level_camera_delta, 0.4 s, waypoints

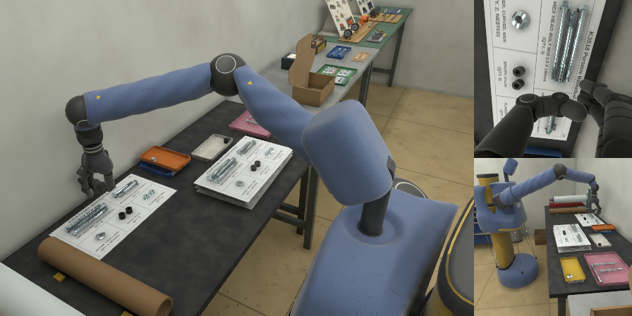R -470 821 1030, 0 100 0, -91 0 41, 6, tips 0 30 123, 15 58 178, -15 59 178. Base. Camera 881, -1 55 83, 100 2 0

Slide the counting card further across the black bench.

R490506485500510500501t500501498i500500500m500500500 B500500500
